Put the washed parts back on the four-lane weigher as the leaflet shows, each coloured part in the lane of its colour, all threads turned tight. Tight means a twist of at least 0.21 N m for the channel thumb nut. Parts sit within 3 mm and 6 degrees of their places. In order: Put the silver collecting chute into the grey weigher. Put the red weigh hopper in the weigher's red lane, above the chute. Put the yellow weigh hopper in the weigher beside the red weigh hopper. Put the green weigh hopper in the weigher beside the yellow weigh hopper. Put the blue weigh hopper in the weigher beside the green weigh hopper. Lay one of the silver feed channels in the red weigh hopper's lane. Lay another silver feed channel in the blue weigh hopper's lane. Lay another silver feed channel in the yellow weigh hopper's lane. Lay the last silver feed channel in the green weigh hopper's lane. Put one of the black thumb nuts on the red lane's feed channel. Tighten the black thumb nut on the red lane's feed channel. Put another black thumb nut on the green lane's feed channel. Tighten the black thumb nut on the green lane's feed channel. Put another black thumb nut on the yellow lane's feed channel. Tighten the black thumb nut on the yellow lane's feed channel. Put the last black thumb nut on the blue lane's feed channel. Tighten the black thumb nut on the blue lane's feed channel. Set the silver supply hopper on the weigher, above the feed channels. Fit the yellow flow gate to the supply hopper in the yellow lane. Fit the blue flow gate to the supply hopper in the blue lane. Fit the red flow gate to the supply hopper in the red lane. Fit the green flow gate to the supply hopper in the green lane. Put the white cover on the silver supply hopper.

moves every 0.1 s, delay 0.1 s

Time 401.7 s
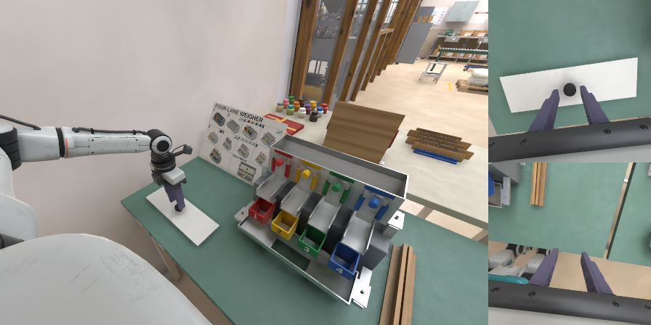C537 R605574226500600500579500439049e617536158 L439637366500600500578500437046e393541314 E538537

L500500500
L500502500
L500509500500501500500
L500517500
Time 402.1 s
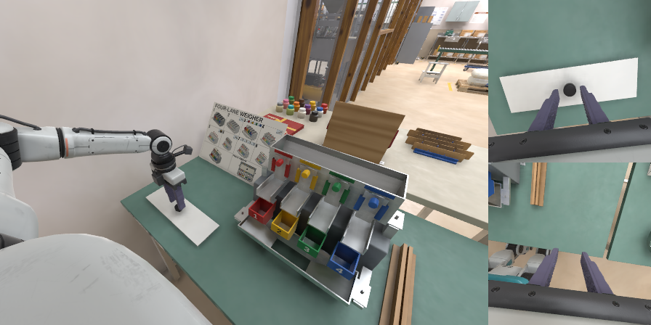C537 R605574226500600500579500439049e617536158 L439639366500600500577500436046e394541314 E538537

L500519500
L501515500
L500508500
hold
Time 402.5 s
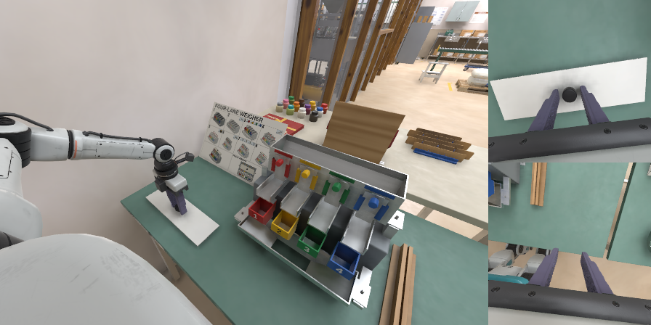C537 R605574226500600500579500439049e617536158 L439645366500600500577500436046e396541317 E538537

hold
L500500500500500500493
hold
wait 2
L500500499500500500493
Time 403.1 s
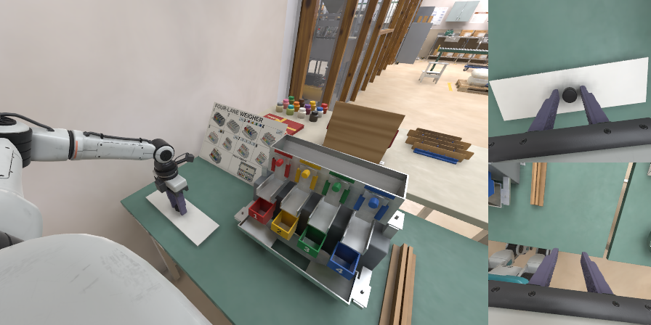C537 R605574226500600500579500439049e617536158 L439645366500600500577500436039e396541317 E538537

L500500499500500500493
L500500500500500500493
L500500501500500500493
hold
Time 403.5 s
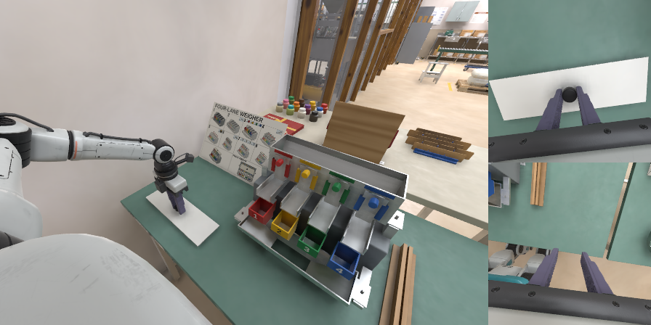C537 R605574226500600500579500439049e617536158 L439645366500600500577500436029e396541317 E538537

hold
L500500500500500500493
L500500500500500500504
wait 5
L500493500
L500485500
L501473500
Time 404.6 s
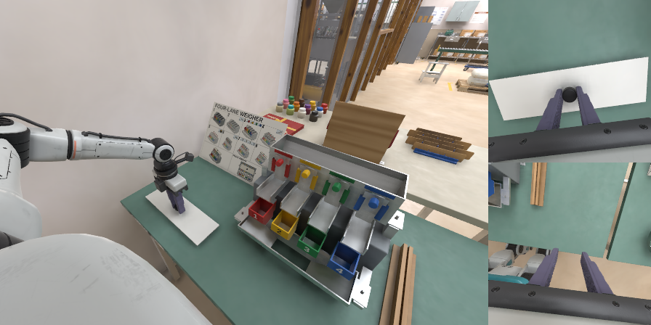C537 R605574226500600500579500439049e617536158 L439642366500600500577500436029e395541315 E538537

L501463500
L503452500
L506445499
L514444498
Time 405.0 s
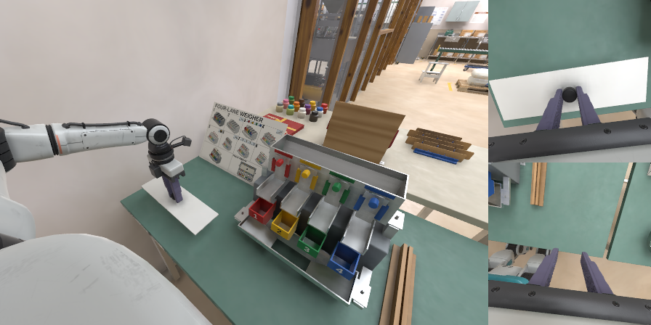C537 R605574226500600500579500439049e617536158 L440623366500600500577500436029e391541311 E538537

L524446497
L535451496
L542457495
L546461494
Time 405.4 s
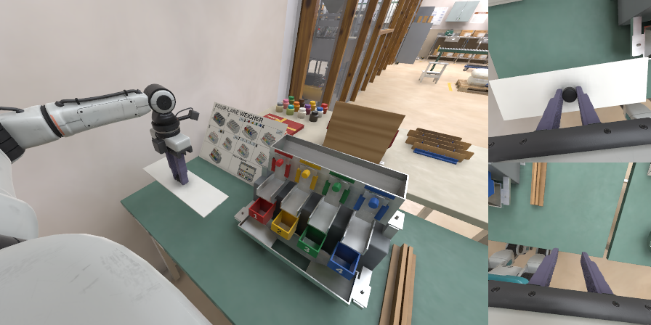C537 R605574226500600500579500439049e617536158 L454601364499600500577500436029e396537316 E538537

L547463494
L548464494500500499500e529477520
L548464494e533474519
L548463494e537475518
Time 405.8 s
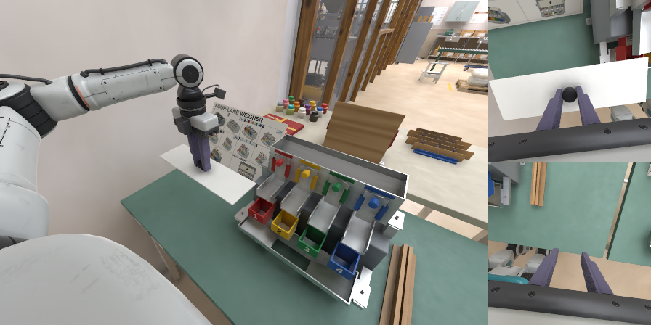C537 R605574226500600500579500439049e617536158 L474586362500600500577500436029e409527326 E538537

L548464494e538476515
L549466494e541477513
L551468494e544477510
L553473494e548479508
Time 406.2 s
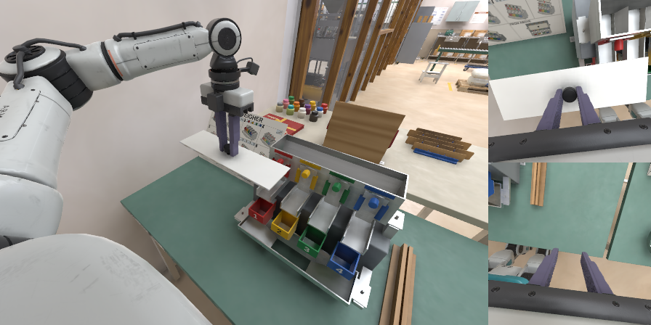C537 R605574226500600500579500439049e617536158 L496571359500600500577500436029e428517332 E538537

L555477493e550481505
L557483492e552484502
L558487493e554488498
L558488493e556491494
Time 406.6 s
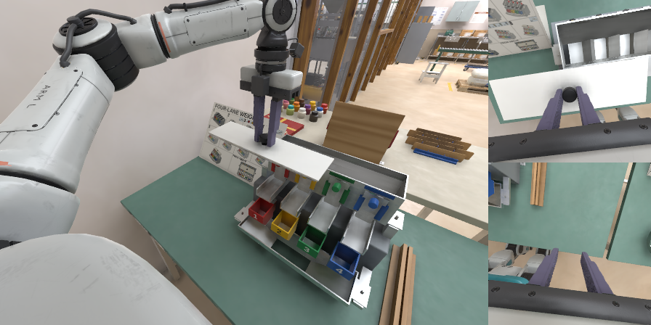C537 R605574226500600500579500439049e617536158 L521563356500600499577500436029e451510332 E538537

L558488493e558493490
L559489493e561495485
L557490493e562498479
L550493494
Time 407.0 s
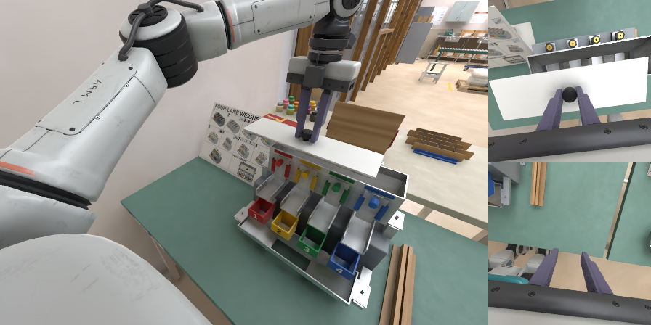C537 R605574226500600500579500439049e617536158 L546559352500600499577500436029e478508326 E538537

L542496496
L532503497
L517516498
L505524501
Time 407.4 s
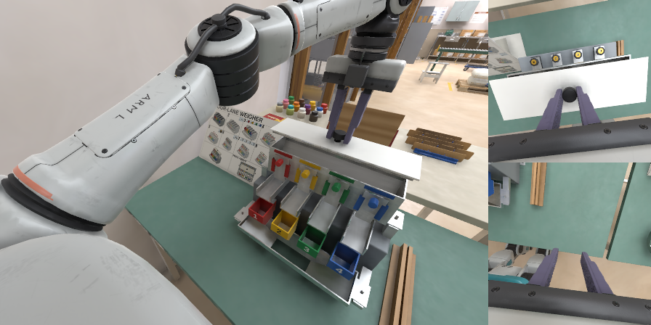C537 R605574226500600500579500439049e617536159 L560561350500600500577500436029e495512317 E538537

L499521502
L498513500
L499505499
L500500500500499500500
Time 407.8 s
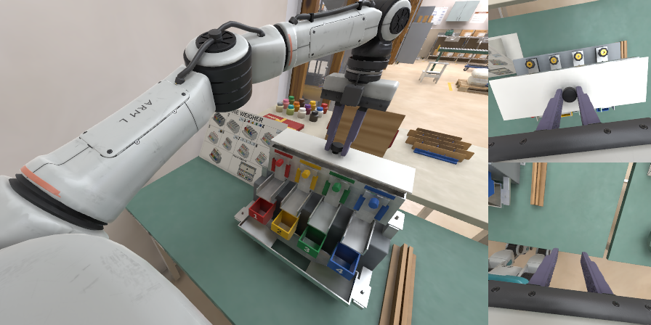C537 R605574226500600500579500439049e617536158 L560568351500600500577500436029e492515321 E538537

hold
hold
L499500499
L498502499
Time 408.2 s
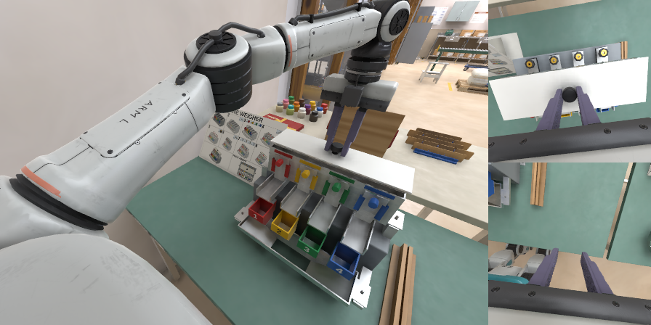C537 R605574226500600500579500439049e617536158 L560568351500600500578500437029e492515321 E538537

L498503500
L499504500
L500504500
L500503500
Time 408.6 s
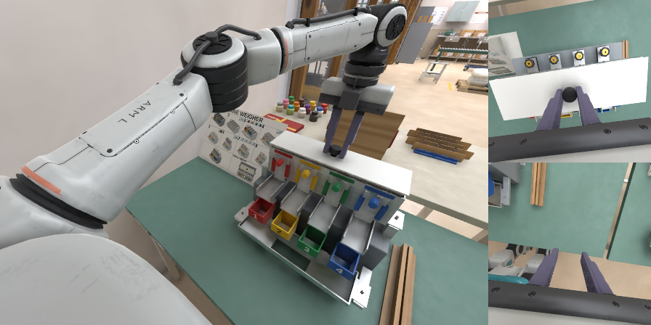C537 R605574226500600500579500439049e617536158 L560570351500600500578500437029e491516322 E538537

L500503500
L500504500
hold
hold
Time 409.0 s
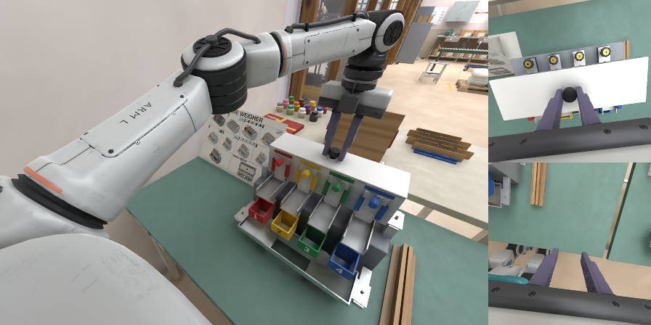C537 R605574226500600500579500439049e617536158 L560572351500600500578500437029e491516322 E538537

L500499499
hold
L500500499500500500511
hold
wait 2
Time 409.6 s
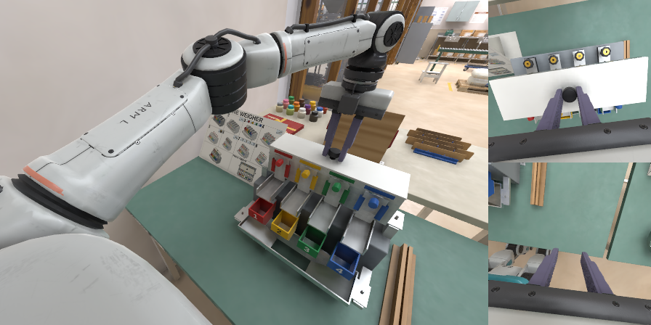C537 R605574226500600500579500439049e617536158 L560572351500600500578500437040e491516322 E538537

hold
hold
R500500500500500500540 L499493500500500500540
R500500500500500500540 L497486500500500500540e499490496
R500500500500500500540 L486486497500500500540
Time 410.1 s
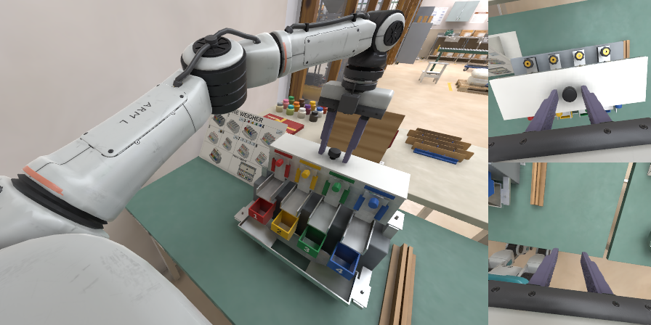C537 R605574226500600500579500439049e617536158 L559570350500600500578500437072e491514322 E538537

R500500500500500500540 L473490493500500500540
R499499500500500500540 L460497490500500500540
R499499500500500500539 L451502488499500500540
R500500500 L445504486499499500540e438496516
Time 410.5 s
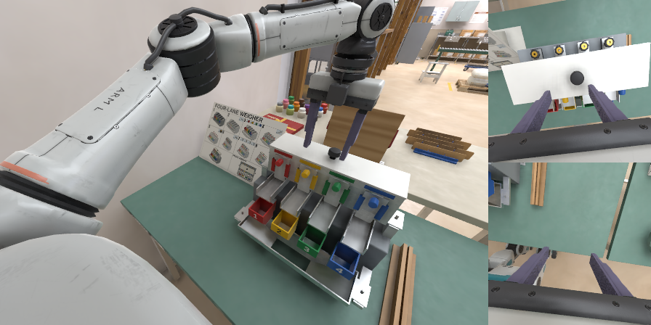C537 R605573226500600500579500439093e617536158 L546567347500600501578500437093e471510330 E538537

L441505485499499500525e437498511
L439505484e437503506
L439506484e439507502
L439506484e441510497
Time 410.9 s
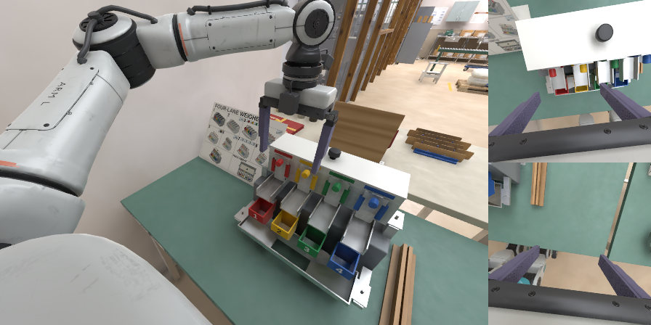C537 R605574226500600500579500439128e617536158 L521569341501600501578499438128e442511333 E538537

L439505485e443513493
L439505485499499501500e445517489
L439505485e445519484
L444505486
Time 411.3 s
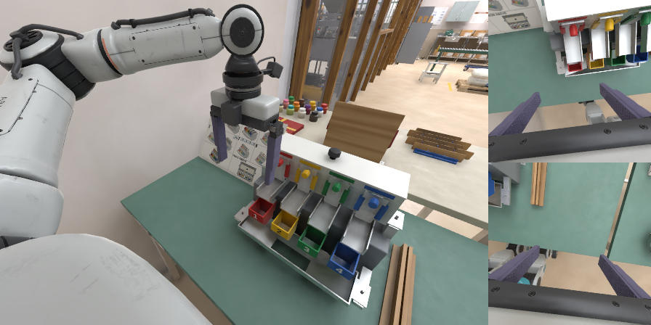C537 R605574226500600500579500439128e617536158 L494571334501600500579499438128e417518328 E538537

L450505487
L461504490
L473502494
L485501497
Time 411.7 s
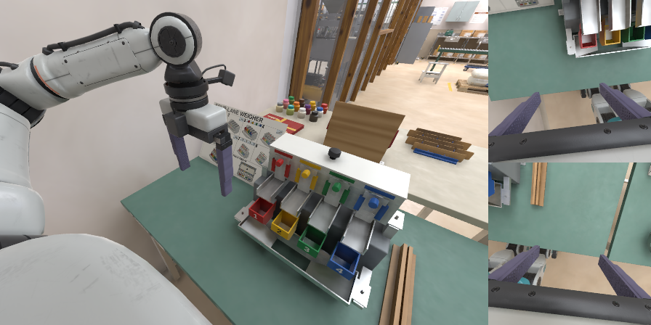C537 R605574226500600500579500439128e617536158 L475573329501600500579499438128e402527320 E538537

hold
hold
L500500500500499501500
L500500500
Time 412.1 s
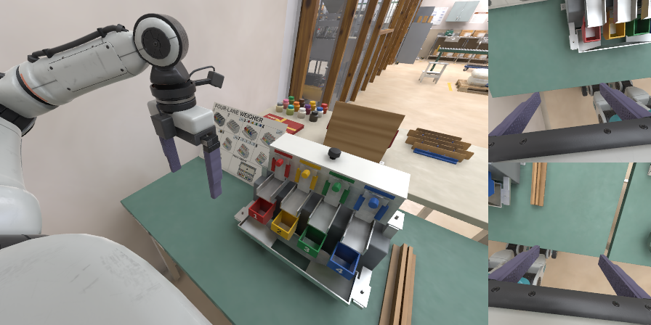C537 R605574226500600500579500439128e617536158 L473573329500600500579499438128e401528320 E538537

hold
hold
hold
hold
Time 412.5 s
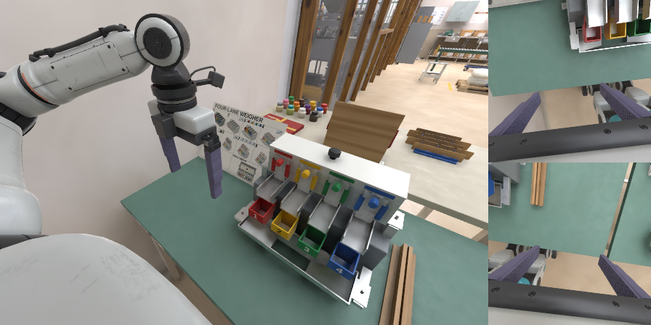C537 R605574226500600500579500439128e617536158 L473573329500600500579500439128e401528320 E538537

hold
hold
hold
hold
